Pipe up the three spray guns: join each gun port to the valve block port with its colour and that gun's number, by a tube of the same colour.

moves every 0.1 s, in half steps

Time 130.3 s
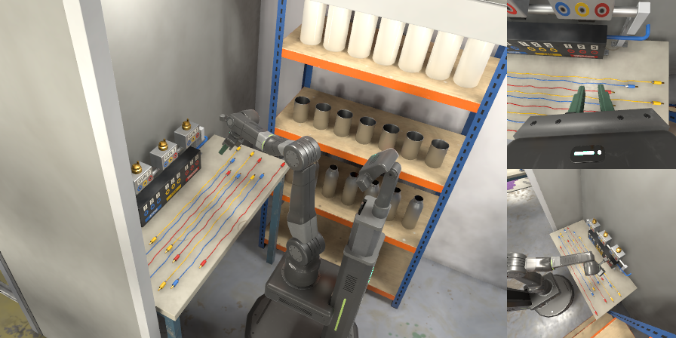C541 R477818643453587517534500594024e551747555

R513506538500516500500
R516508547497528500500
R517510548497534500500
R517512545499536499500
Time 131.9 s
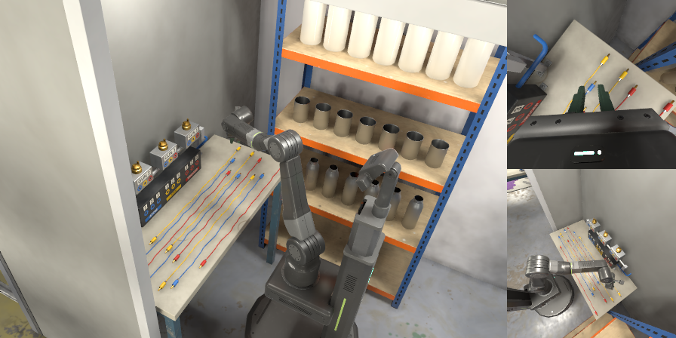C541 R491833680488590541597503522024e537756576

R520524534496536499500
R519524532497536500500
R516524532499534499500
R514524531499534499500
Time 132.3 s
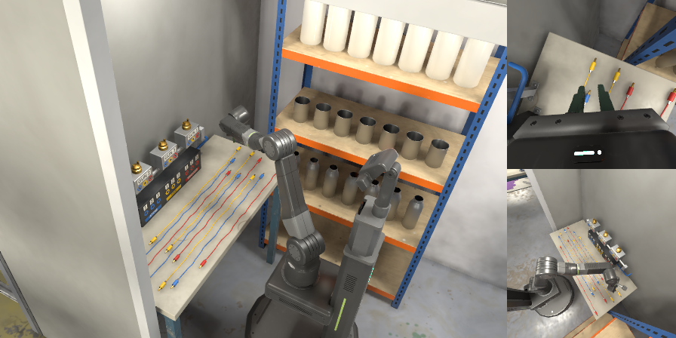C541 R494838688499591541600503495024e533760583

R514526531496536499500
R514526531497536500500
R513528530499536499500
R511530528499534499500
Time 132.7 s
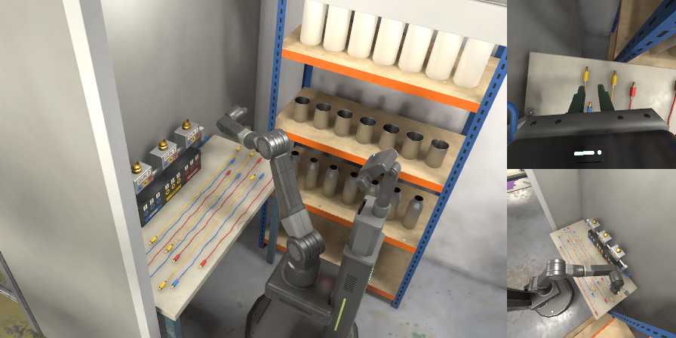C541 R497844695511592537595502468024e528767592

R506532528499528499500
R503532525499522499500
R500524517500512500500
R500512508500504500500
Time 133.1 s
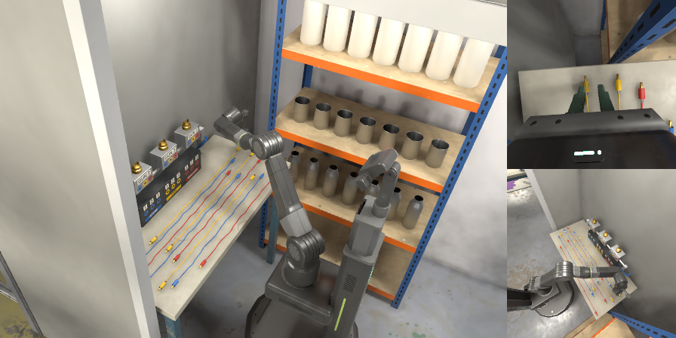C541 R498852701518593533588500453024e524774599

R500504503
R500500500
hold
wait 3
R500496497
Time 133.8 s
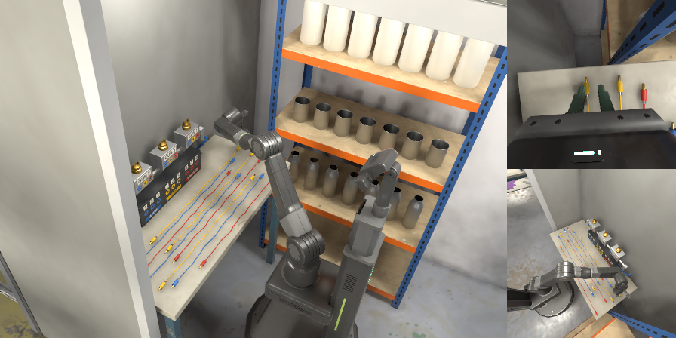C541 R498852701518593533588500453024e524775600

hold
hold
hold
R496506501
R492516503500502500500
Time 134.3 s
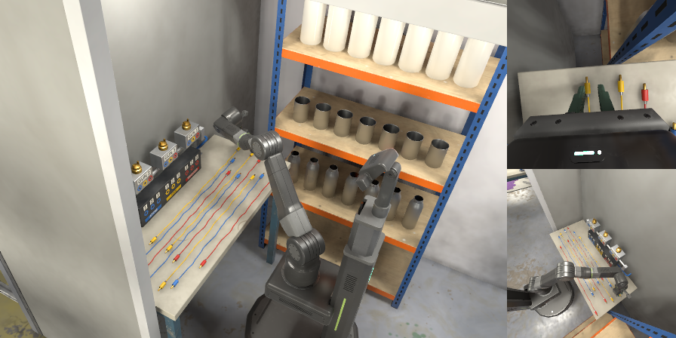C541 R497853702518593533588500452024e523775601

R487528504
R487536504500502500500
R492536503500502500500
R497528500
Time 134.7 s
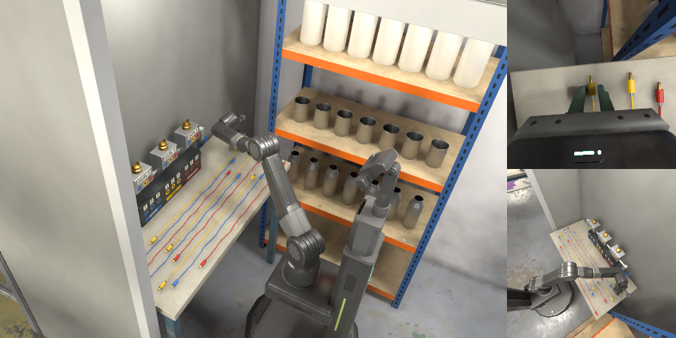C541 R495861703518593532587500451024e521779603

R501514499
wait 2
R500498497
hold
R500500497
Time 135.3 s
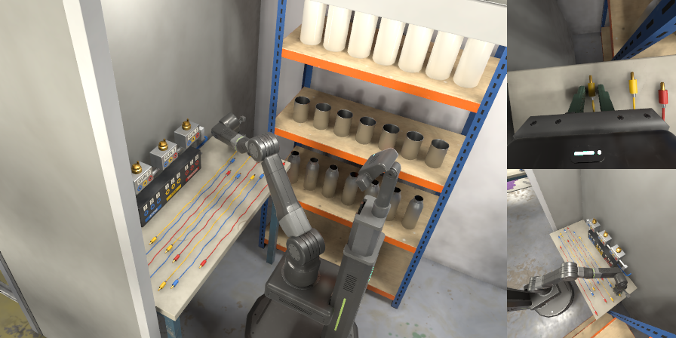C541 R495862703518593533587500451024e520780604

R500504497
R501504499
R501504499
R501504499
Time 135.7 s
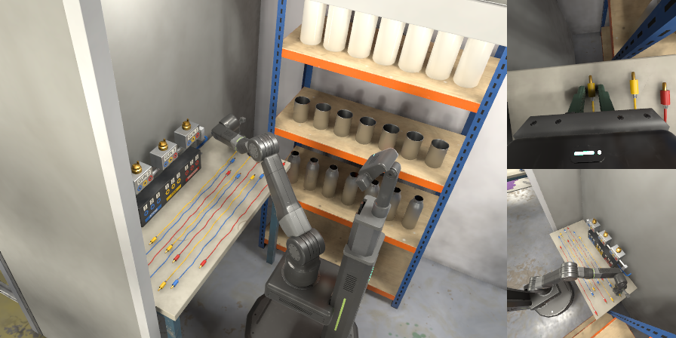C541 R495863703518593533587500451024e520780604

R500504497
R500504497
R500498497
hold
hold
hold
hold
hold
R500498497500500500476
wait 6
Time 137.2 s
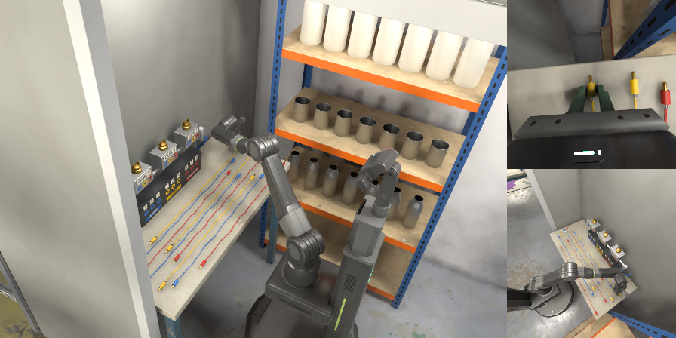C541 R495863703518593533587500451024e520780604

hold
hold
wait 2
R501490499
R501478496
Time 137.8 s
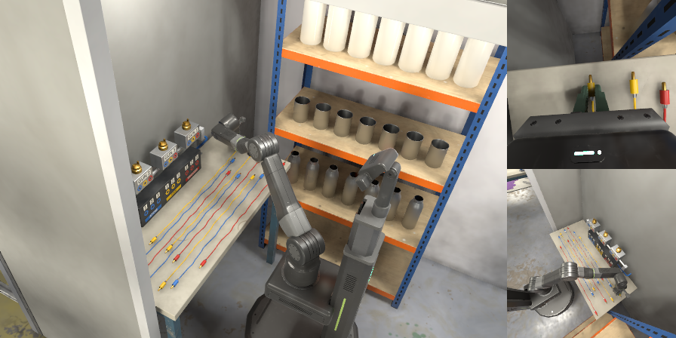C541 R495862703518593532587500451012e520780604

R504462490
R507452484
R508454483
R507462482
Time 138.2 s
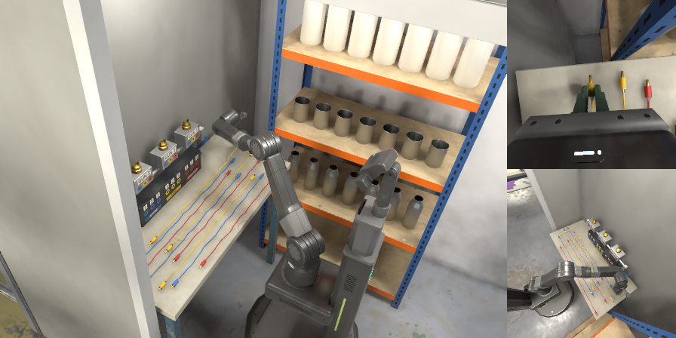C541 R496853700518593533587500451012e522776600

R506476486
hold
hold
hold
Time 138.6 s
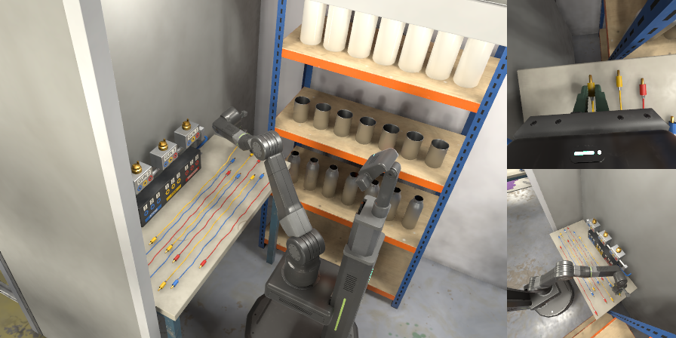C541 R496852699518593532587500451012e523774599

hold
R497490489
R491484475501498501500
R480476455501490501500
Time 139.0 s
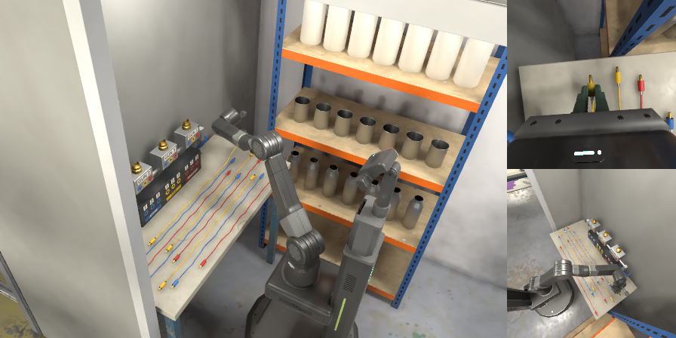C541 R495850696517593533588501452012e524772597

R470472439500480500500
R466474429499472499500
R464478428500466500500
R464482428500464500500
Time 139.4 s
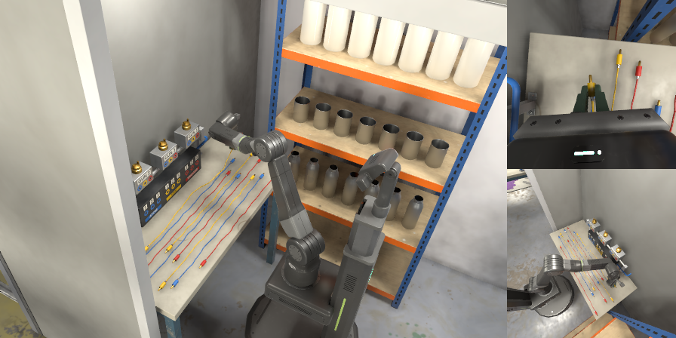C541 R487845681510593537596500473012e526764585

R464484425500464500500
R464486425499464501500
R463488427499464501500
R463490427500464500500
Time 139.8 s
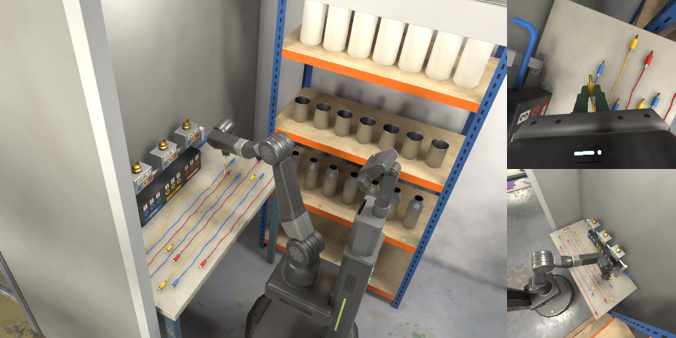C541 R480842665500593538600500500012e530757574

R462492425500464500500
R463492424500464500500
R463492427500464500500
R463494427500464500500
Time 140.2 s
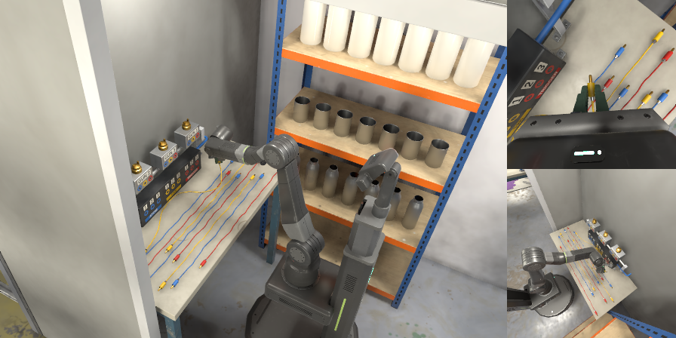C541 R471841649490592537596500527012e533753564

R462496425499464501500
R462496425499464501500
R460498427500464500500
R459498428499464499500
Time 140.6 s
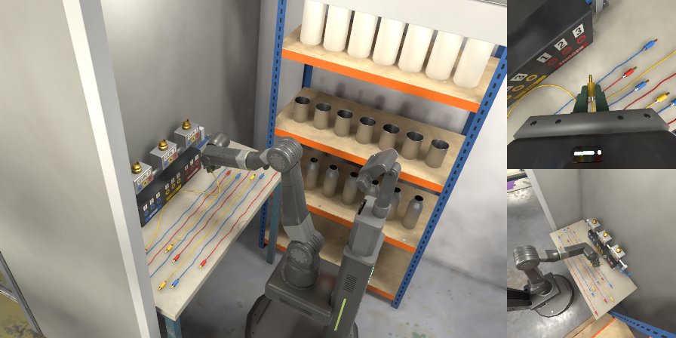C541 R462841633481593533585500552012e536751557

R456500428499464499500
R454502429499464501500
R453506431499464501500
R450508434500464500500
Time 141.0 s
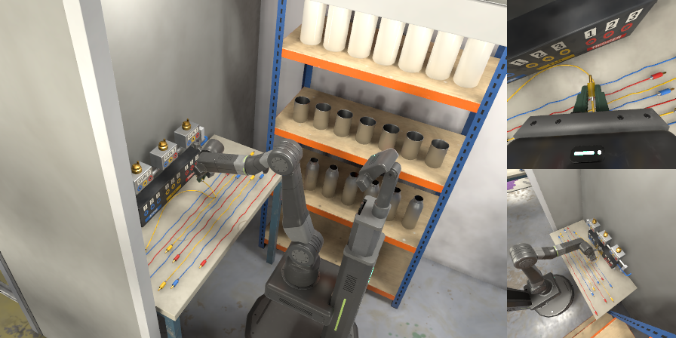C541 R452842618473593526568500573012e536750553

R446512438500466500500
R440520449499468501500
R439526465499472501500
R446528489500482500500
